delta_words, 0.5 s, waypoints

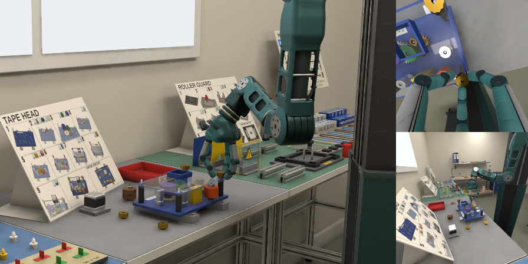R 79 454 1790, 0 100 0, 99 0 14, 30, tips 0 -25 152, 19 11 151, -21 12 152. Base. Camera 1401, 0 19 98, 100 -3 0

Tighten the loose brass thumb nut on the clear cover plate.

R left 2 down 1 away 3 tipaway 0 open 1t500500500i500500500m500500500 B500500500
